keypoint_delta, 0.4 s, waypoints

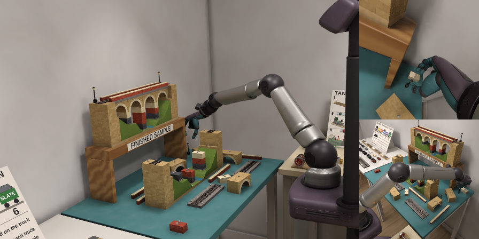R 14 541 1966, -23 97 -3, -74 -15 65, 41, tips 15 19 124, 23 75 125, 6 75 125, -10 40 66, -22 39 60. Camera 643, -1 23 97, 100 6 0

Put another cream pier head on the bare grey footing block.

R468540544502500498491497498t500500500i500500500m500500500r500500499l500500500
